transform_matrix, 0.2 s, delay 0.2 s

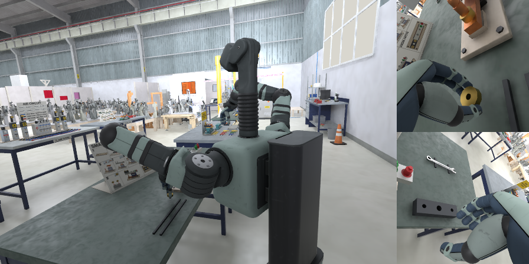R 508 -408 315, 1 -1 -100, 98 -20 1, 40, tips 12 13 104, 18 66 105, 4 66 105, -10 67 102. L 461 71 39, 0 0 -100, -88 47 0, 22, tips 13 -22 105, 20 -57 106, 5 -56 105, -8 -34 49. Base. Camera -340 565 518, 74 -65 -19, -67 -74 -6
right matrix: 0.204 0.979 0.006 0.508 0.979 -0.204 -0.009 -0.408 -0.007 0.008 -1.000 0.315; gripper: 0.040; thumb: 0.012 0.013 0.104; index: 0.018 0.066 0.105; middle: 0.004 0.066 0.105; ring: -0.010 0.067 0.102
left matrix: -0.469 -0.883 0.005 0.461 -0.883 0.469 0.003 0.071 -0.005 -0.003 -1.000 0.039; gripper: 0.022; thumb: 0.013 -0.022 0.105; index: 0.020 -0.057 0.106; middle: 0.005 -0.056 0.105; ring: -0.008 -0.034 0.049
base: 0.000 0.000 0.000

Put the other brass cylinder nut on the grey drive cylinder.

right matrix: 0.204 0.979 0.006 0.508 0.979 -0.204 -0.010 -0.409 -0.008 0.008 -1.000 0.314; gripper: 0.041; thumb: 0.013 0.014 0.104; index: 0.017 0.066 0.105; ring: -0.010 0.066 0.102
left matrix: -0.162 -0.987 0.003 0.456 -0.987 0.162 0.003 0.113 -0.004 -0.003 -1.000 0.083; gripper: 0.007; thumb: 0.014 -0.033 0.102; index: 0.019 -0.050 0.104; middle: 0.005 -0.052 0.104; ring: -0.008 -0.035 0.047
